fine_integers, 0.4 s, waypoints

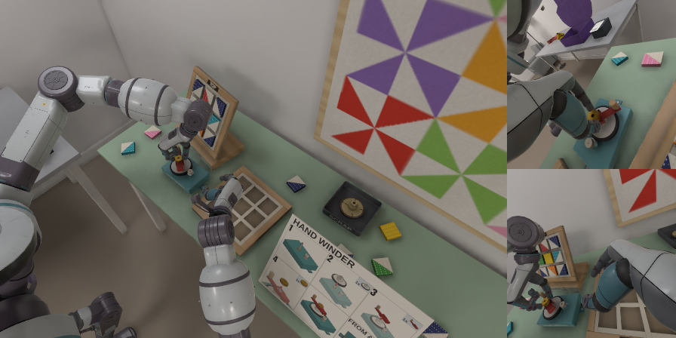R 713 18 180, -3 82 -57, 100 3 0, 28, tips 21 24 153, 22 91 155, 9 54 92. L 685 257 103, 0 -2 -100, 89 -45 1, 12, tips 23 -35 153, 23 -80 154, 9 -56 79. Base. Camera 474 -546 1099, 33 47 -81, 80 -60 -2
71263,1782,18040,-16139,-16575,-8388,2787,2137,2450,15323,2199,9142,15485,883,5411,9228,68519,25717,10278,26572,16439,-194,1196,2321,-3520,15324,2326,-7955,15407,887,-5556,7887,0,0,0

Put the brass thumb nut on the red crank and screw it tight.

71143,1839,18018,-16138,-16574,-8395,2782,2124,2457,15323,2197,9127,15482,880,5397,9193,68537,25834,10304,27478,15164,18,1420,2207,-3354,15365,2311,-8163,15433,889,-5562,7881,-7,26,-1
